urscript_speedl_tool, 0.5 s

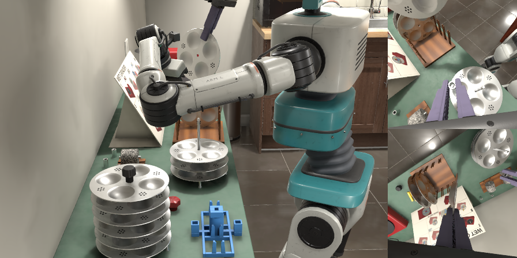R 35 301 1565, -37 92 9, -59 -16 -79, 2. L -52 465 1364, 28 86 42, 85 -2 -53, 14. Base. Camera 1495, -1 38 93, 100 2 0

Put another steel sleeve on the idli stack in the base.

speedl(in_tool([0.000, 0.000, 0.000, 0.00, 0.00, 0.00]), a=5) # right
rq_move(255) # right
speedl(in_tool([-0.010, 0.130, -0.011, -0.23, -0.01, 0.50]), a=5) # left
rq_move(255) # left
set_base([0.000, 0.000, 0.000])
